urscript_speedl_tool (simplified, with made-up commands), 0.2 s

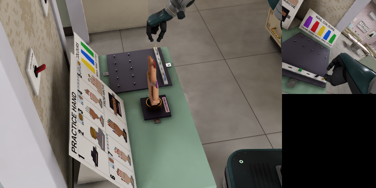R 13 826 1205, -10 100 -1, -99 -10 2, 4, tips 15 33 125, 16 61 126, 7 44 74, -9 40 66, -21 39 60. Base. Camera 905, -4 69 72, 100 6 0

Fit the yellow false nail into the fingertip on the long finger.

speedl(in_tool([-0.062, -0.011, 0.097, 0.00, 0.00, 0.00]), a=5)
rq_move(244)
set_thumb([0.000, 0.000, 0.000])
set_index([0.000, 0.000, 0.000])
set_middle([0.000, 0.000, 0.000])
set_ring([0.000, 0.000, 0.000])
set_little([0.000, 0.000, 0.000])
set_base([0.000, 0.000, 0.00])
